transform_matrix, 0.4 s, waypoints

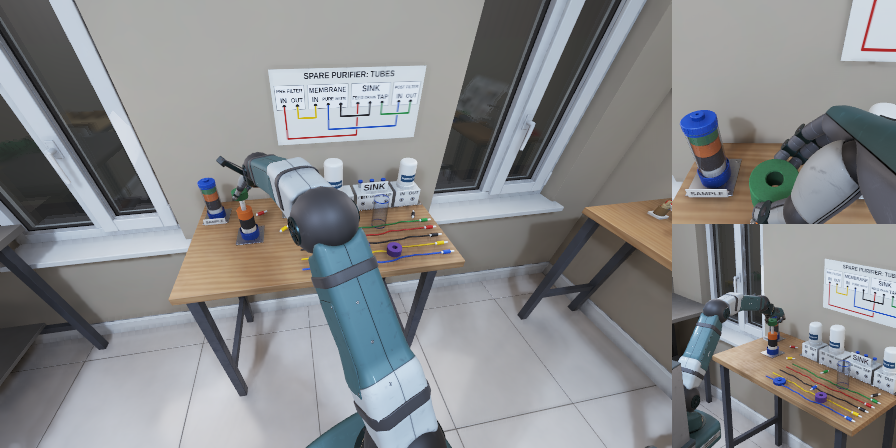R 818 64 189, 39 50 -77, 79 -61 0, 43, tips 15 16 124, 21 74 125, 3 74 125. Base. Camera 16 133 636, 70 -36 -62, -46 -89 0
matrix: 0.475 0.789 0.389 0.818 0.612 -0.614 0.499 0.064 0.632 0.001 -0.775 0.189; gripper: 0.043; thumb: 0.015 0.016 0.124; index: 0.021 0.074 0.125; middle: 0.003 0.074 0.125
base: 0.000 0.000 0.000

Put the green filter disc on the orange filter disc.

matrix: 0.478 0.789 0.385 0.818 0.616 -0.614 0.494 0.063 0.626 0.001 -0.780 0.162; gripper: 0.028; thumb: 0.016 0.035 0.121; index: 0.020 0.061 0.123; middle: 0.004 0.067 0.124
